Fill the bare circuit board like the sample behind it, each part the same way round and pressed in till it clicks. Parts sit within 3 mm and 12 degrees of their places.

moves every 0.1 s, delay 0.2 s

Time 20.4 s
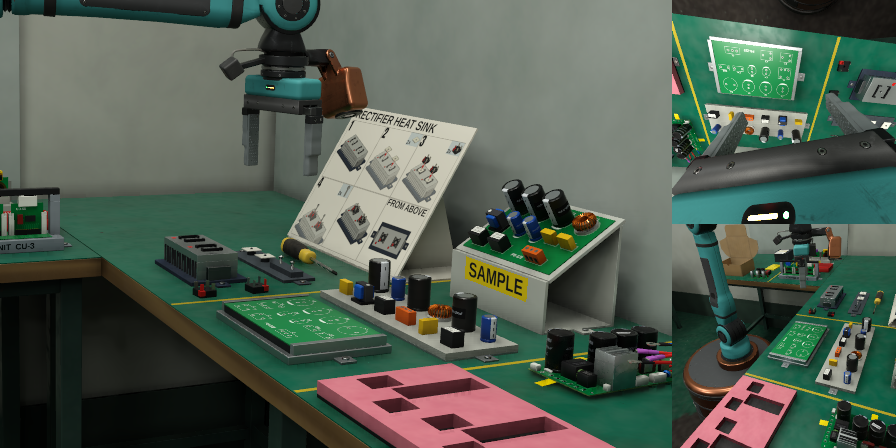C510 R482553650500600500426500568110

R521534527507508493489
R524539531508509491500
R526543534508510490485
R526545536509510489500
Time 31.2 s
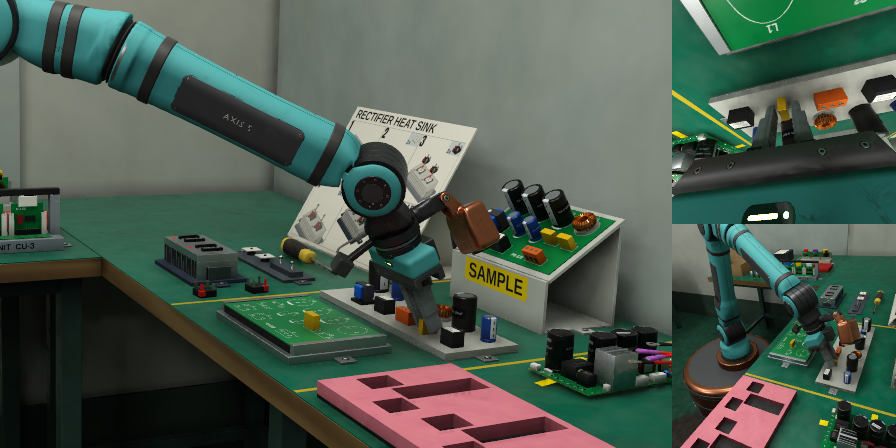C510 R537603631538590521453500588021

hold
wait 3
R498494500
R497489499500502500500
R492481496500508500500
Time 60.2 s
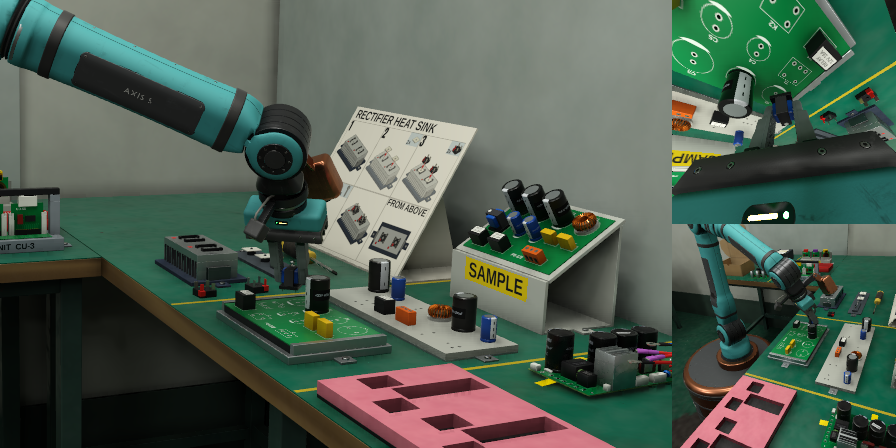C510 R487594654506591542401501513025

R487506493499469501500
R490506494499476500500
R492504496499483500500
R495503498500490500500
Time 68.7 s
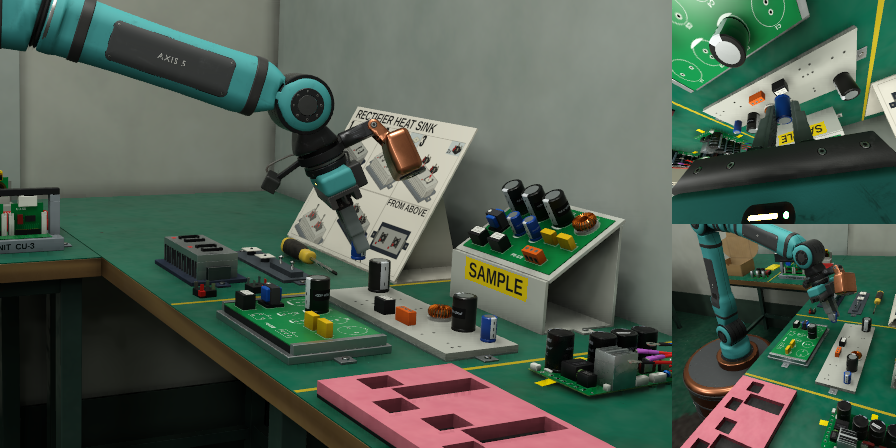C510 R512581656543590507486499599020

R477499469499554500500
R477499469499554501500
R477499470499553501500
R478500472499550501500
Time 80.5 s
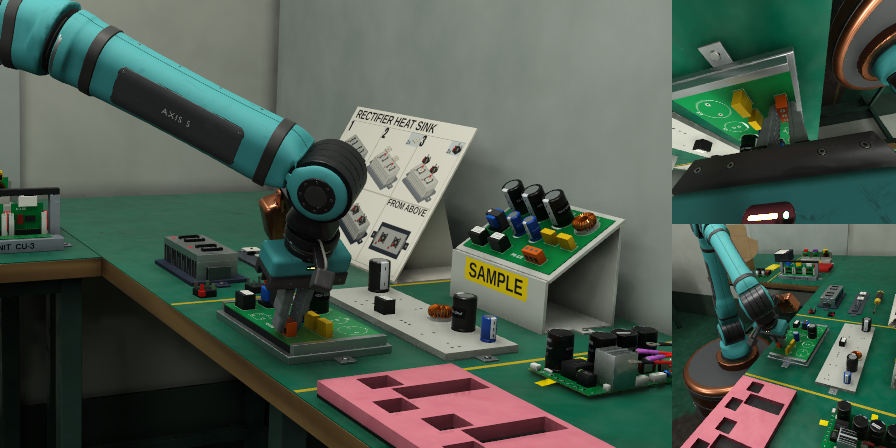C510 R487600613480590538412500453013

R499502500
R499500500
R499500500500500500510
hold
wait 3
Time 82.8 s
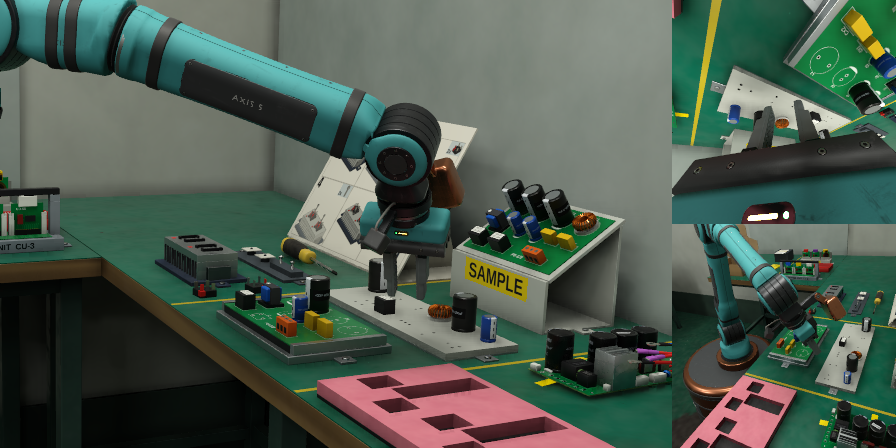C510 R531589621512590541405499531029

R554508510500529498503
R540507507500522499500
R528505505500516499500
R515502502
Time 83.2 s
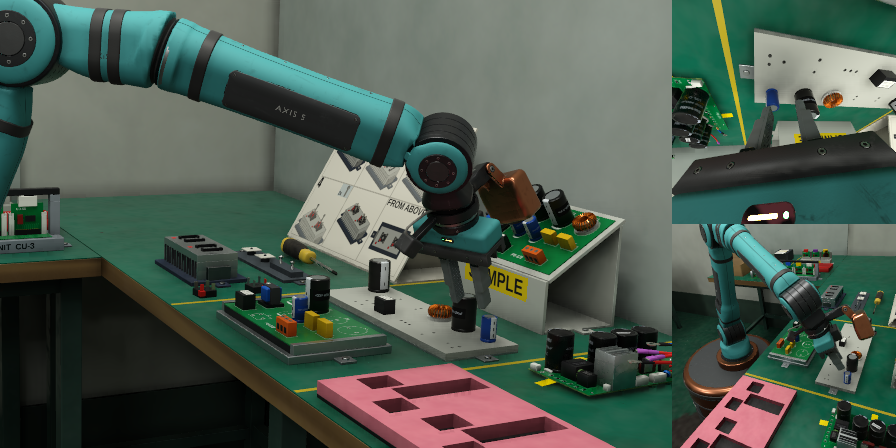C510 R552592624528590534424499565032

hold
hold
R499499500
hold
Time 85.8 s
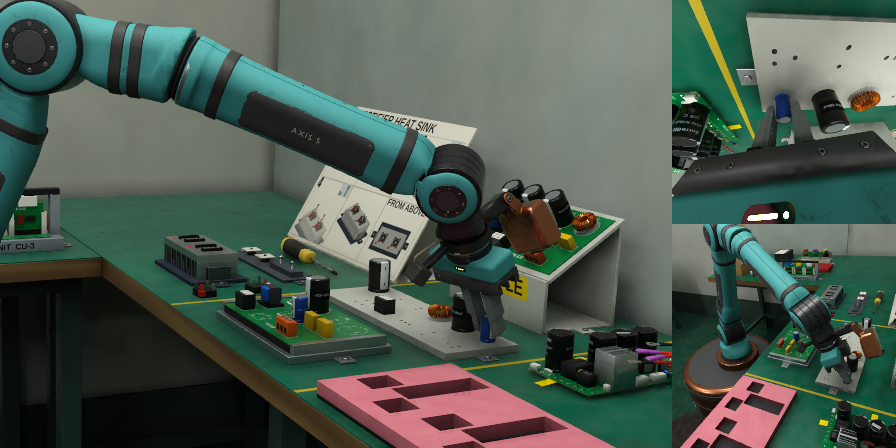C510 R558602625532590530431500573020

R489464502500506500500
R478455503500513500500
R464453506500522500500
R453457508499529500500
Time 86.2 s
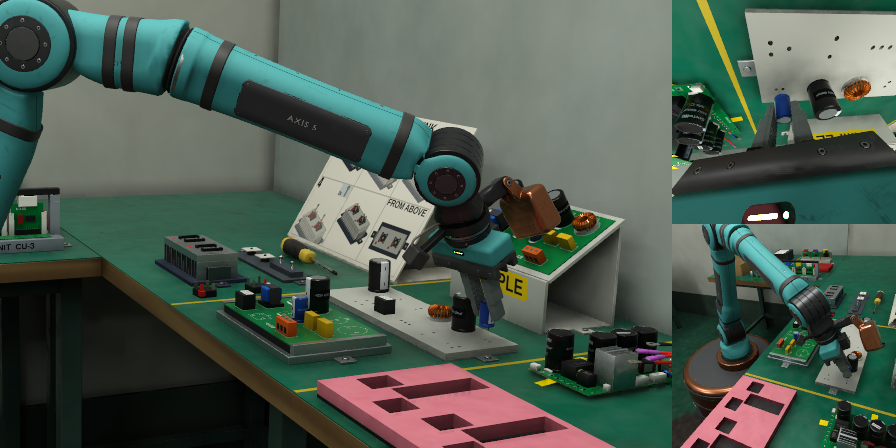C510 R556594626533590529434500575020

R444472510499535500500
R438485510499539500500
R435495510500541500500
R434497510500542500500
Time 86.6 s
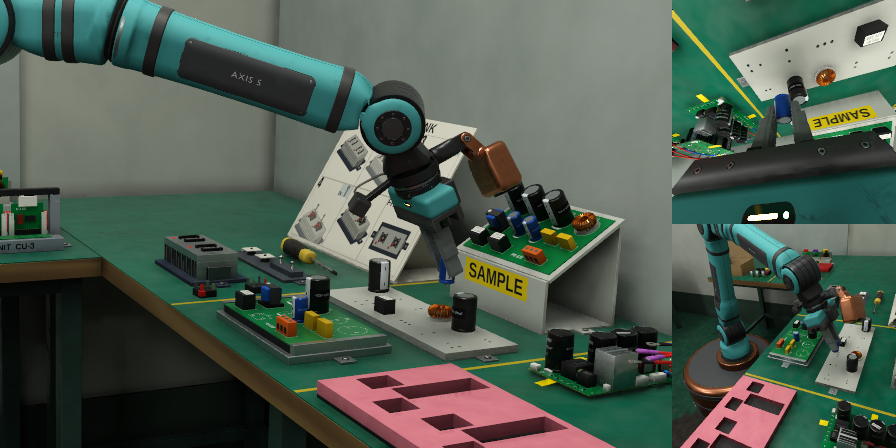C510 R540582628541590516464500593020

R433498510500543500500
R433498510500543500500
R433499510500543500500
R435501510500542500500
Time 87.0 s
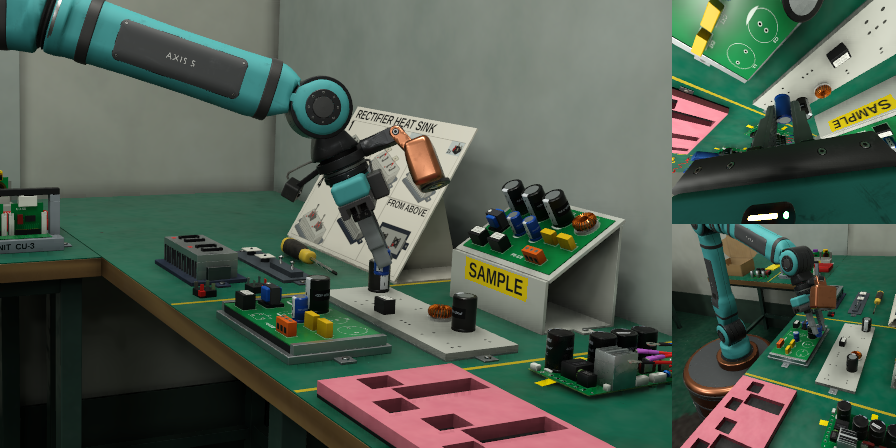C510 R518581632544590494514500599020

R439505509499539501500
R448513508499533501500
R459521506500526501500
R474529504500517501500
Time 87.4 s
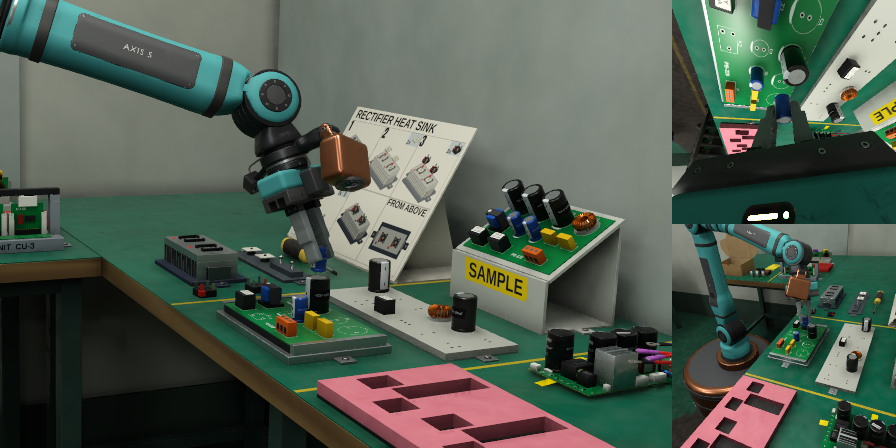C510 R496582635537589474558499581020

R486531502
R494527501500504501500
R497520500
R499510500
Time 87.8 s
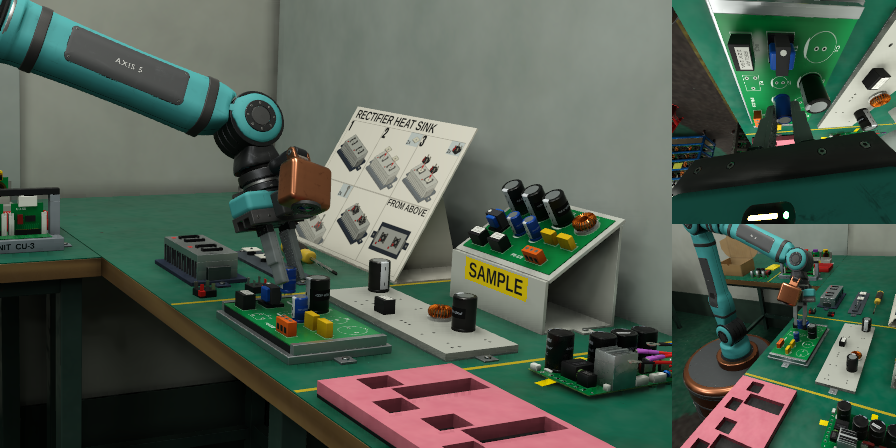C510 R488592637531589467573500569020

hold
hold
hold
R499500500
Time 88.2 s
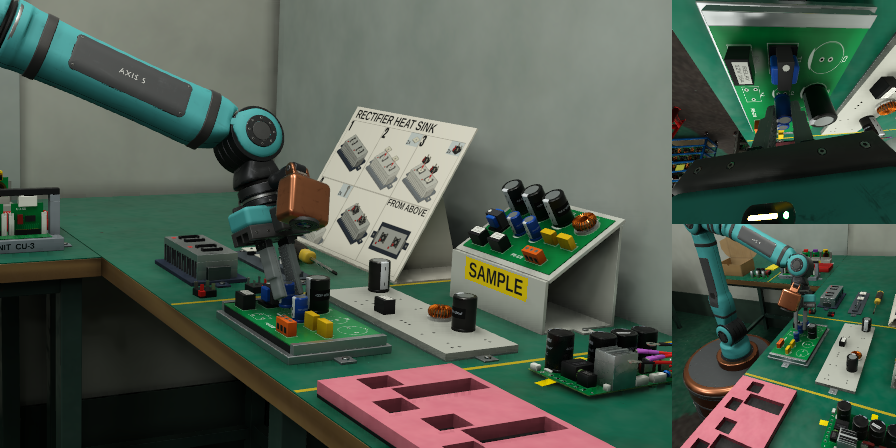C510 R487596637530590467573500568020

R499502500
R499504500
R499505500
R500507499
R500510499
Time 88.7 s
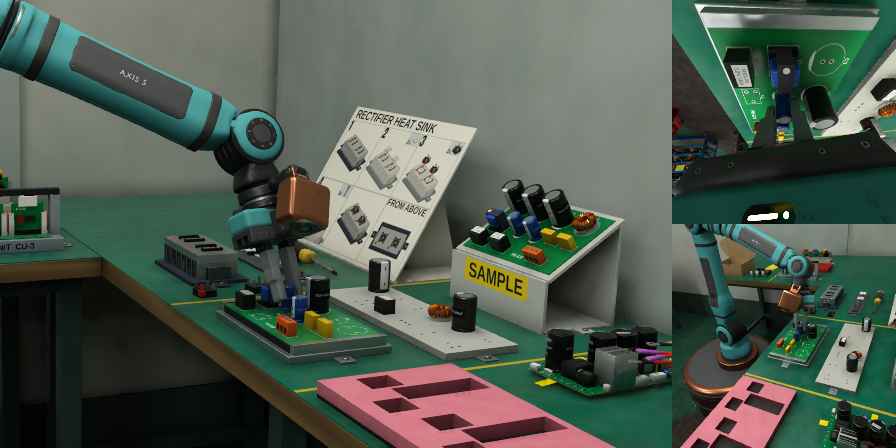C510 R487597637530590467573500568020

R501515498
R501519498
R501520498
hold
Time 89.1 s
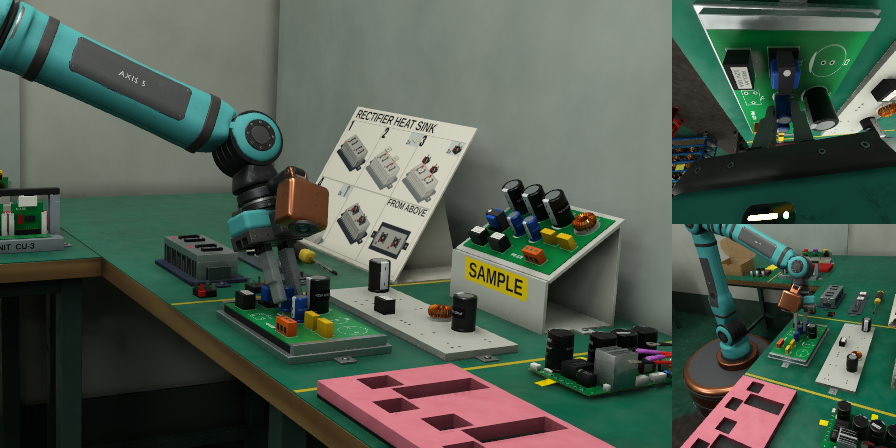C510 R487597637531589467573500568020

hold
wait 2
R501520498
R502521497
hold
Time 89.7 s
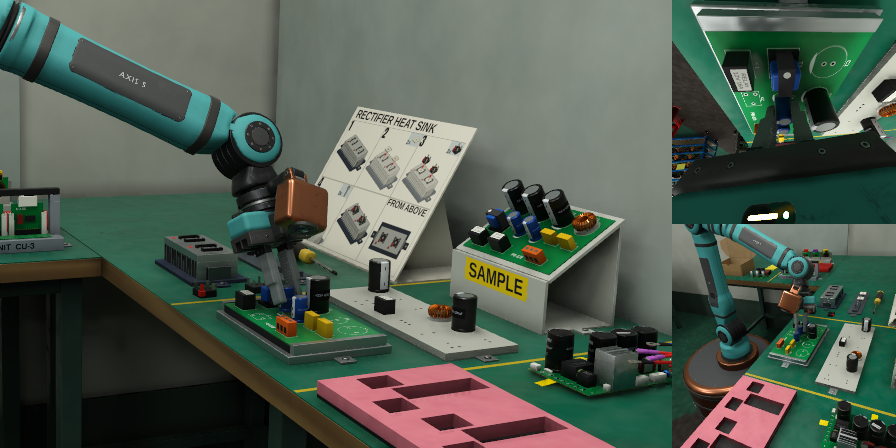C510 R487598637531589466574500568020

hold
R502521497
R502522497
hold
hold
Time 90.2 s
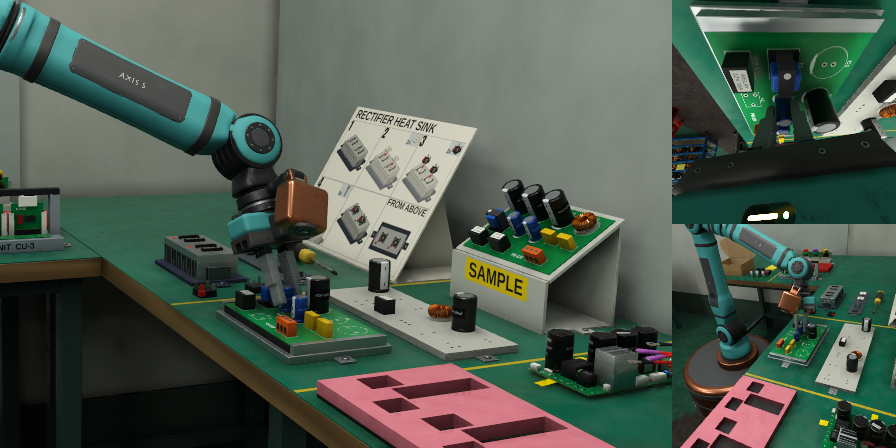C510 R487598637531589466574500568020

R501515498
R500508499
R499503500
R499498500
R499496499
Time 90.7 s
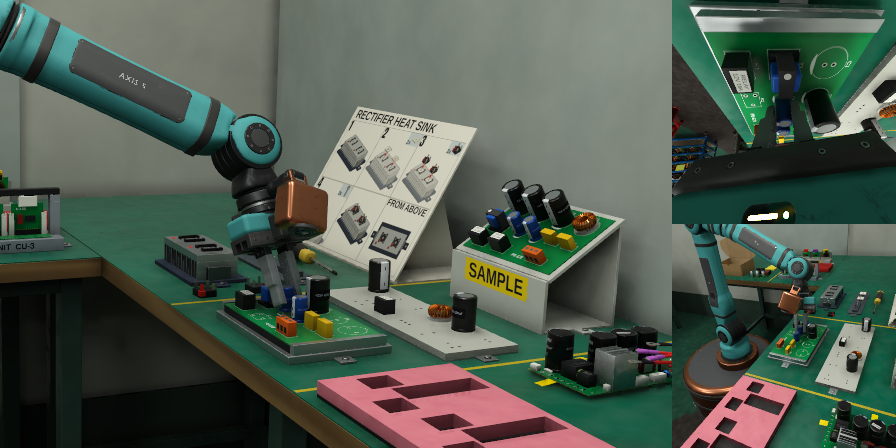C510 R487598637531589467574500568020

R500494499
R500494498
hold
hold
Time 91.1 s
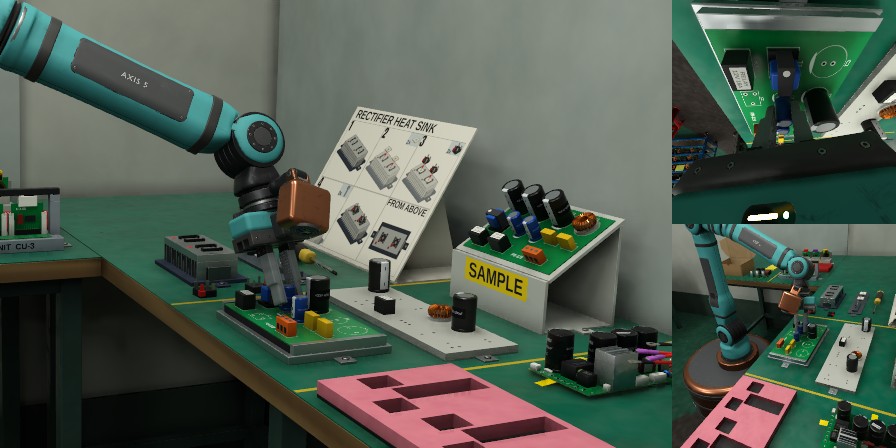C510 R488598637530590467573500568020

hold
R499500500
R499502500
R499504500
R499505500
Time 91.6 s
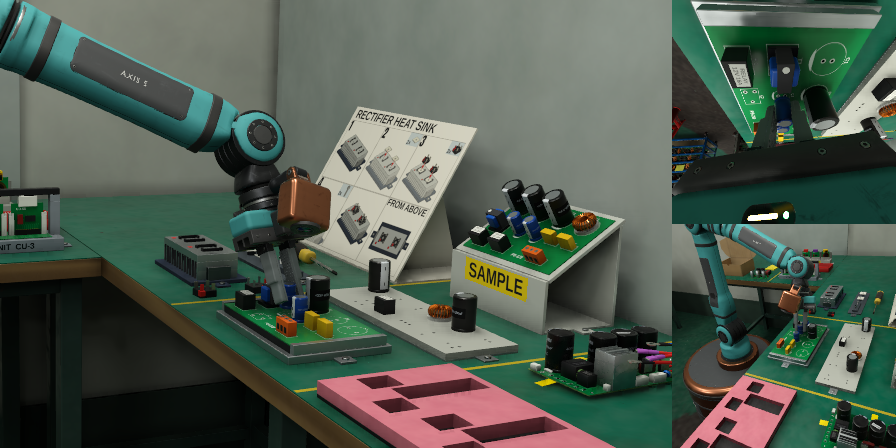C510 R488597636530590467573500568020

R499507500
R499509499
R500512499
R500515498
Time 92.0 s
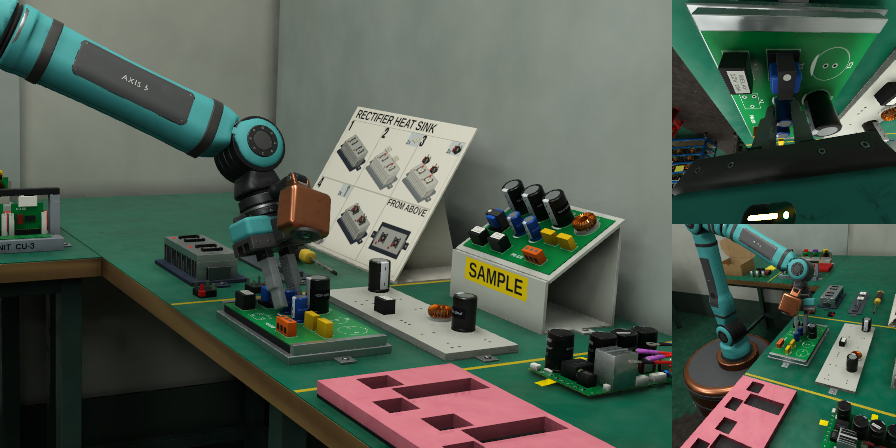C510 R488600636530590467573500568020

R500516498
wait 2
R499509499
R498502500
R498500500
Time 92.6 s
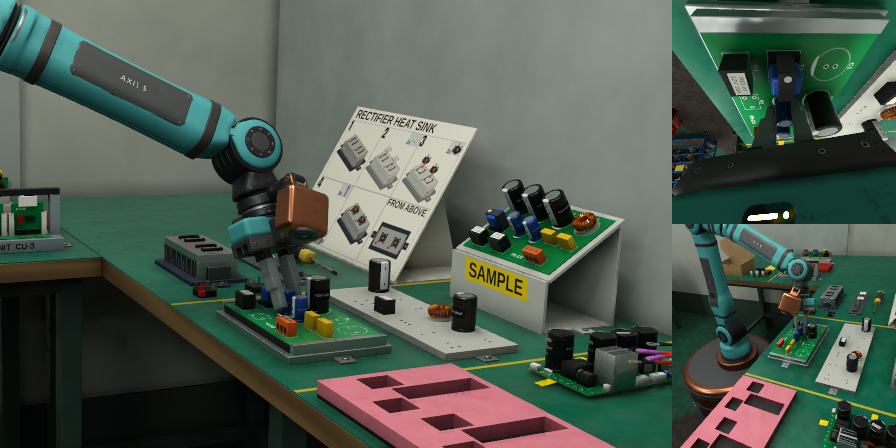C510 R488600636531589467573500568020

R498500500501500501510
R498500500501500501507
hold
hold
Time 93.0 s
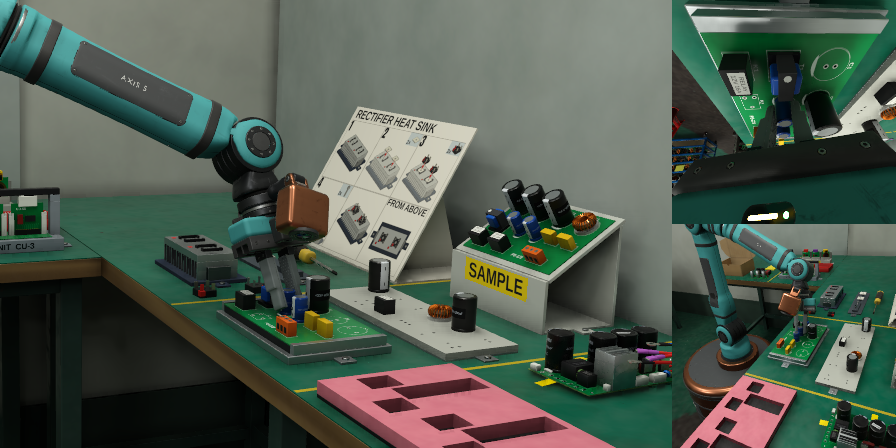C510 R488600637531589467574500568030

hold
hold
R499489500
R499479500
R501465500500499500500
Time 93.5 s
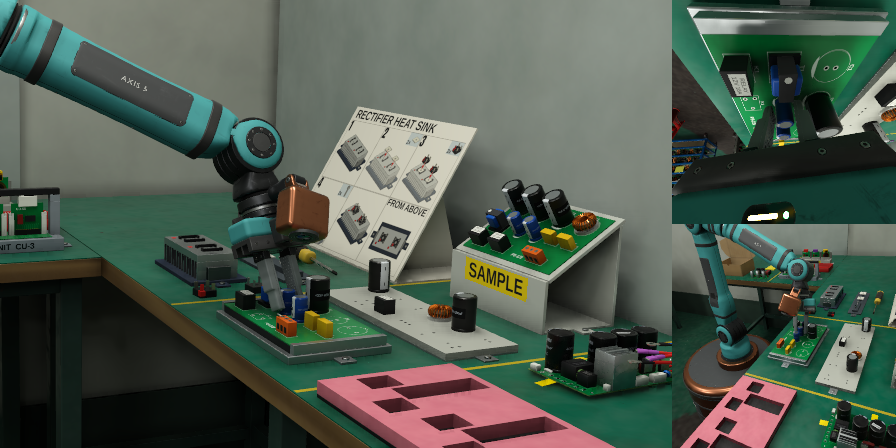C510 R488600637530590468573500568027

R505458501500497500500
R515459504500493500500
R527466507500489500500
R543479511500483500500
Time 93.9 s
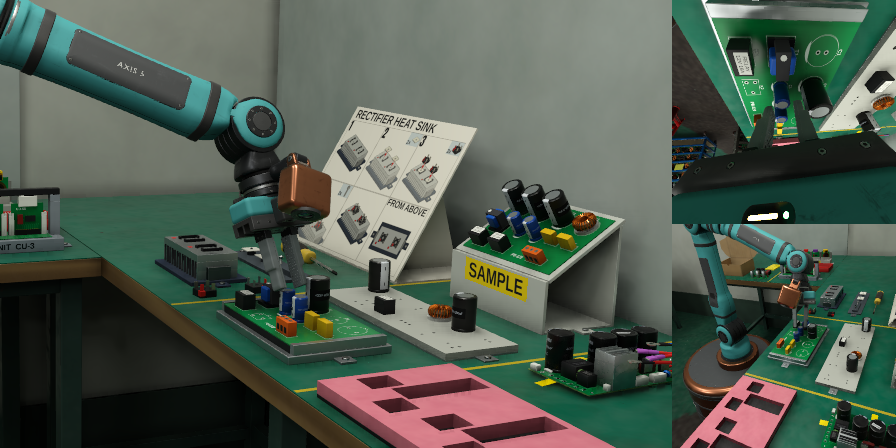C510 R488591637530590468573500569027

R554490514500478500503
R563498516500474500500
R568503517500472499506
R571512518500471499500
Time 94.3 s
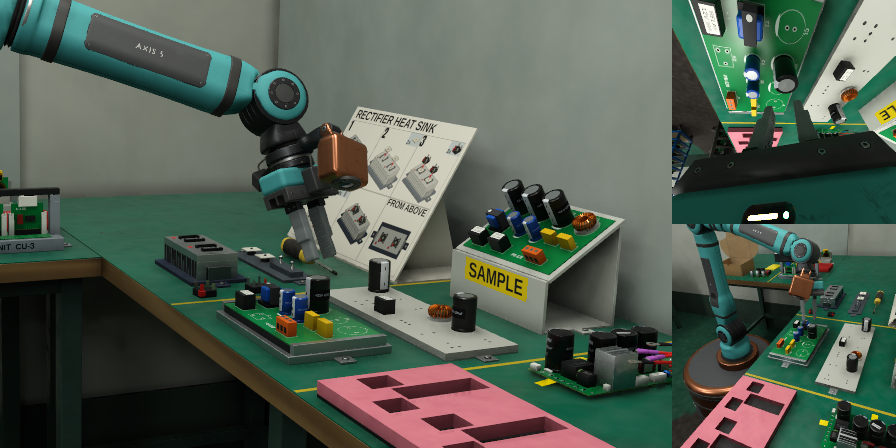C510 R501582640535590474559500580030

R570520518500472498506
R564528517500474499500
R556531515501477499506
R542528511501482499500
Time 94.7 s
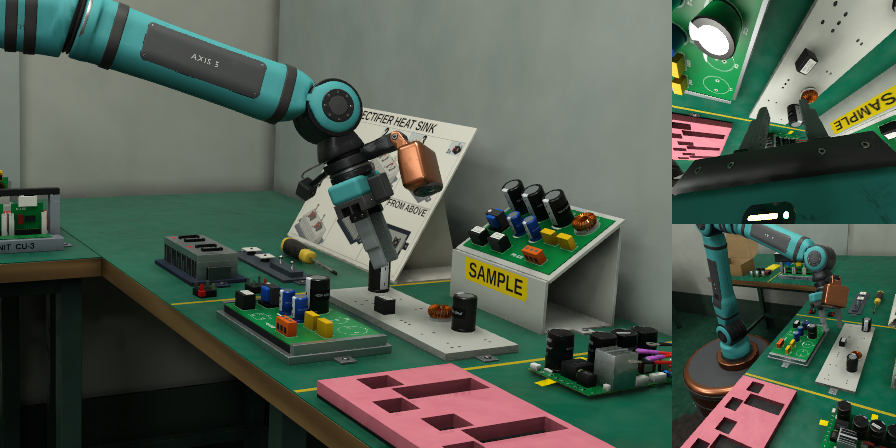C510 R525585646541590486530501596042

R529522507501487498500
R515512504
hold
R501500501
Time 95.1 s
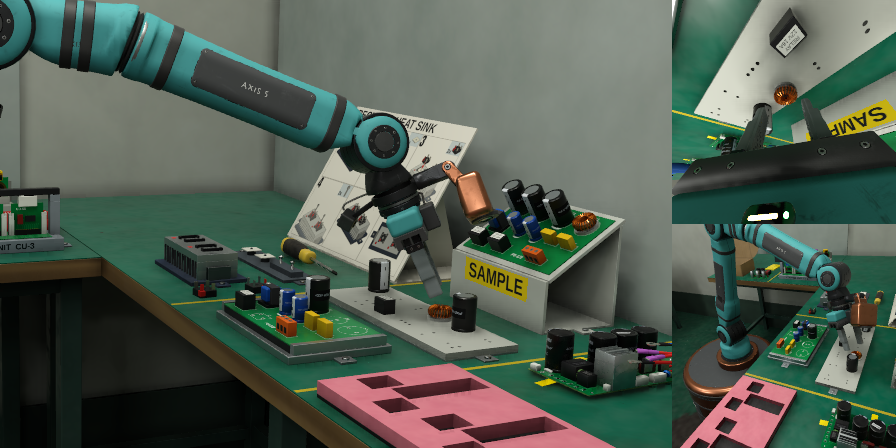C510 R542596650544590497507500600048

R499499500500500500500
hold
hold
R499504500
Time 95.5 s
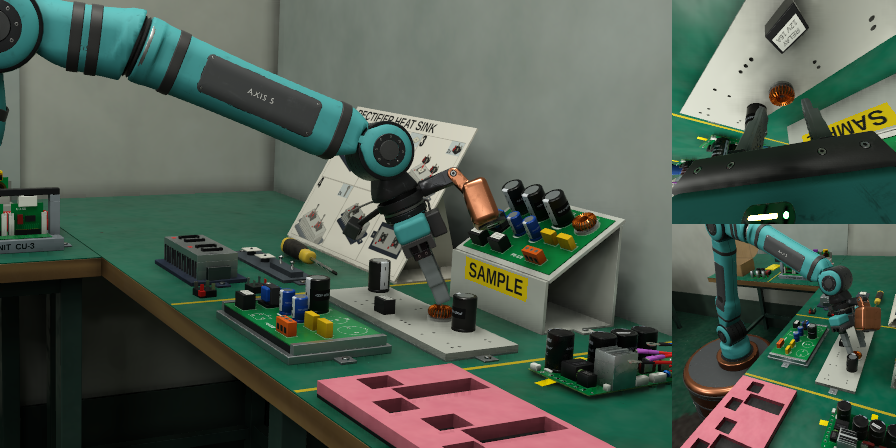C510 R543597651544590498504500600048

R499510500
R499514500
R498514500
R498509500
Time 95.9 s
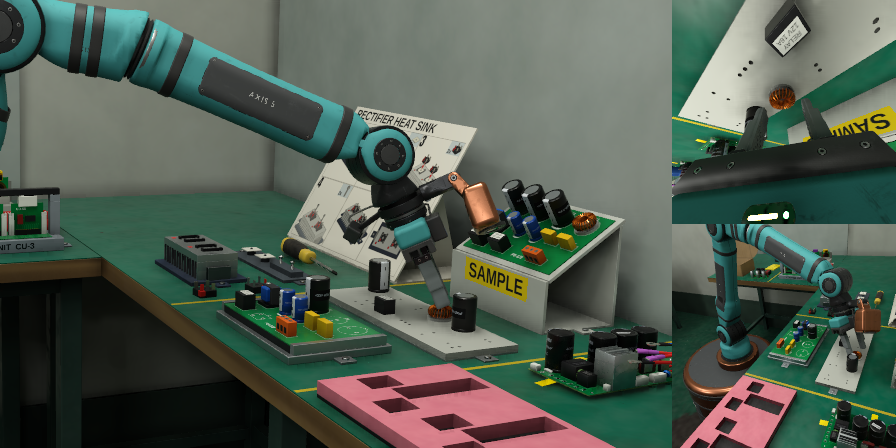C510 R544599651544590498504500600048

R499505500
R499502500
hold
hold
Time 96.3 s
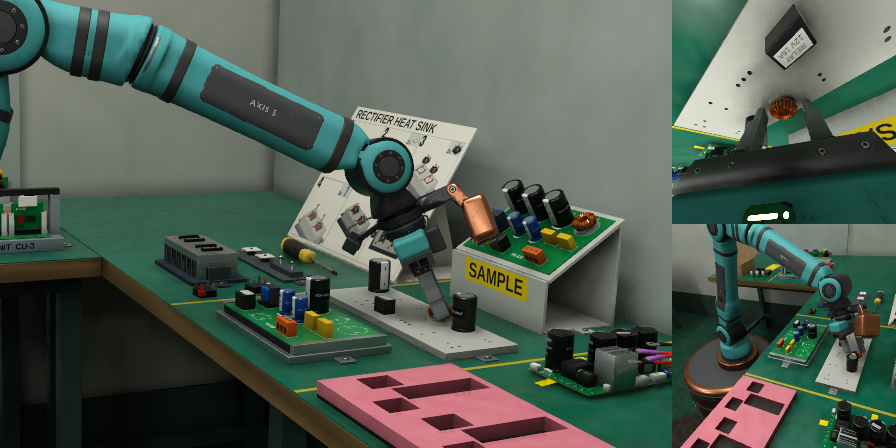C510 R543603651544590498504500600048

R499498500500500500460
R499498500500500500460
R499498500500500500463
hold
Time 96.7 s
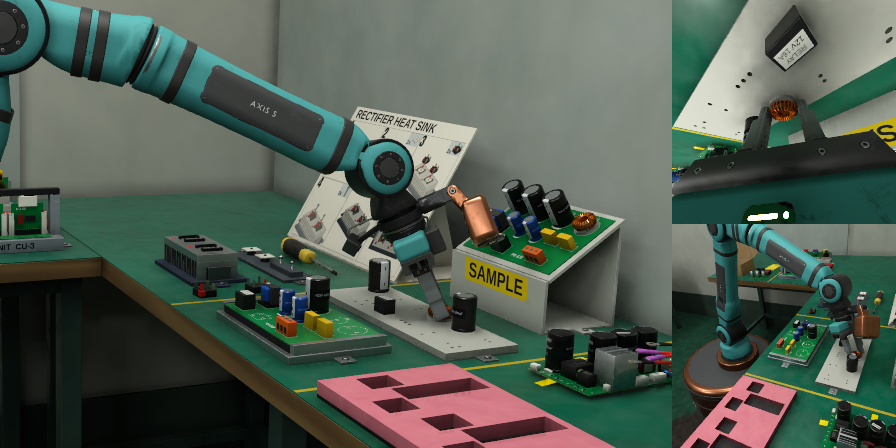C510 R543603651544590498504500600037

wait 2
R499494500
R498489499
R493482494
R486477488
R476477478
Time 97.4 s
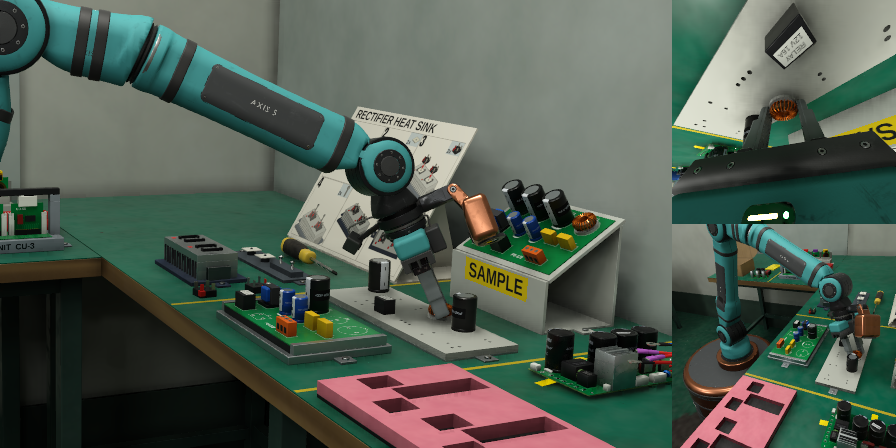C510 R543602651544590498504500600037

R466481469
R457489460
R452495456
R450500453
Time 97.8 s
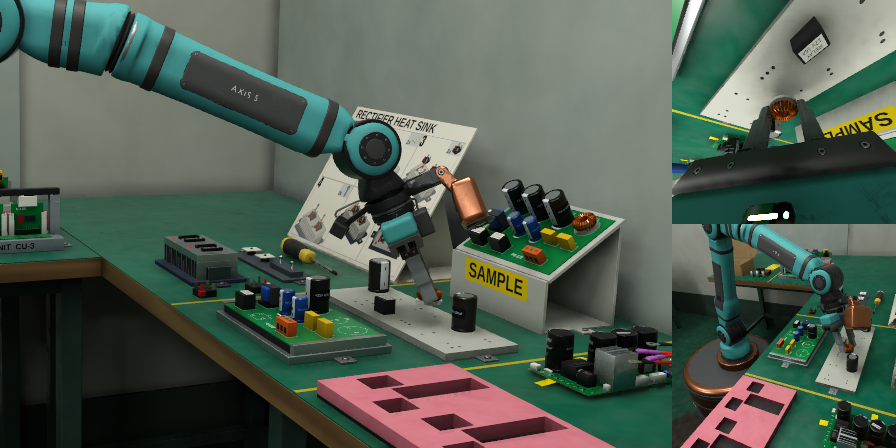C510 R537596645544590498504500600037

R451503455
R457505460
R464506467
R476505478
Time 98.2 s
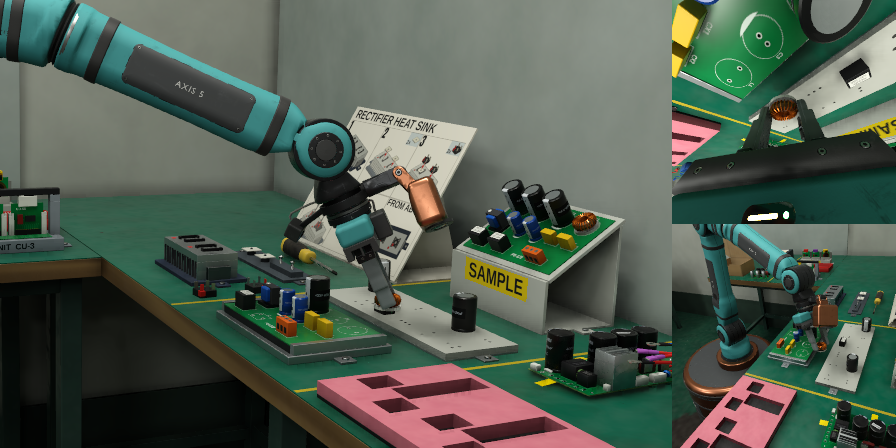C510 R521595629545590499504500600037

R486504488
R494502495
R497500498
hold
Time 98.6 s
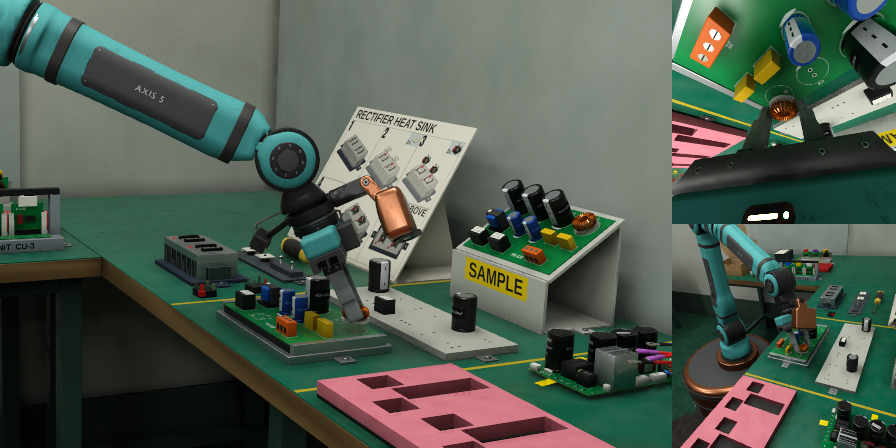C510 R511597620544590498504500600037

hold
hold
R499500500
R499502500
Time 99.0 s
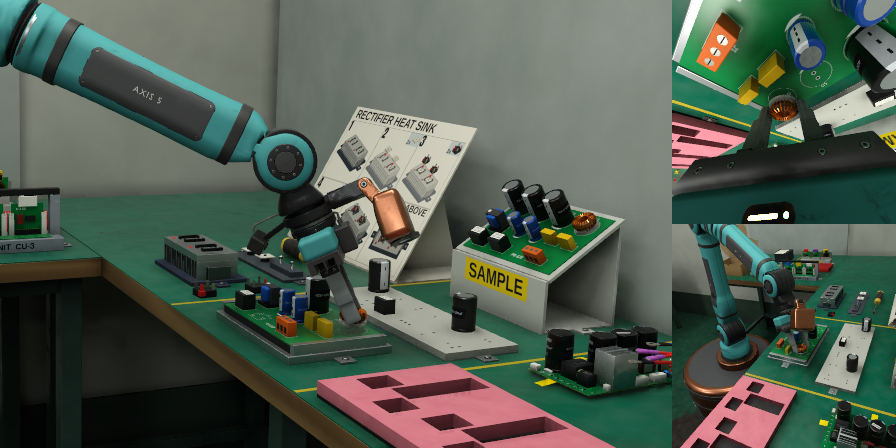C510 R511598620544590498504500600037

R499504500
R499505500
R499507500
R499509500
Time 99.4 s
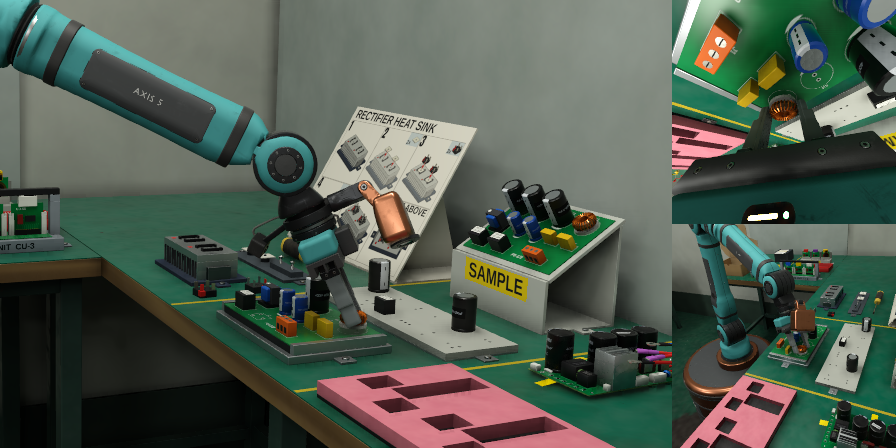C510 R511599620544590498504500600037

R500512500
R501515500
R501515500
hold
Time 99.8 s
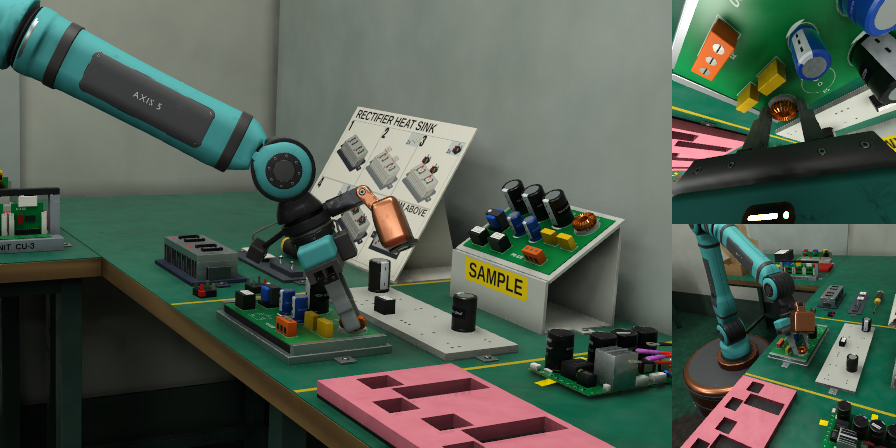C510 R511600620545589498504500600037

hold
R501515500
hold
R501514500
R500508500
R499502500
R498500500
R498500500500500501510
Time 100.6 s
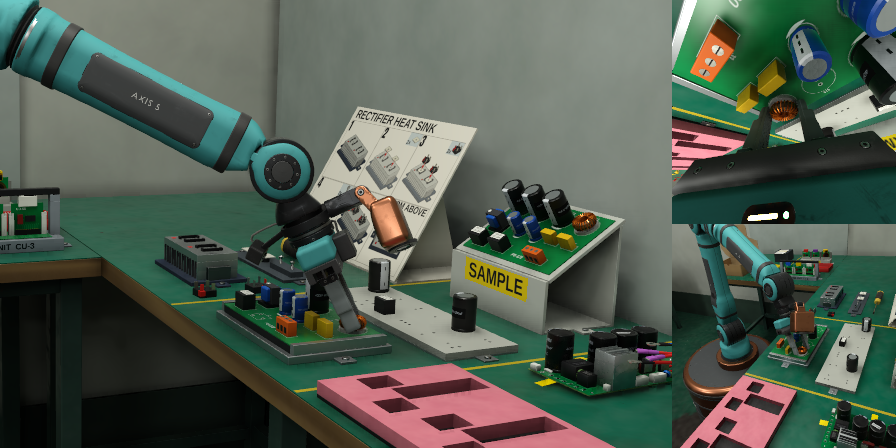C510 R511601620546589498504500600037

R499500500500500501500
R499498500
hold
hold
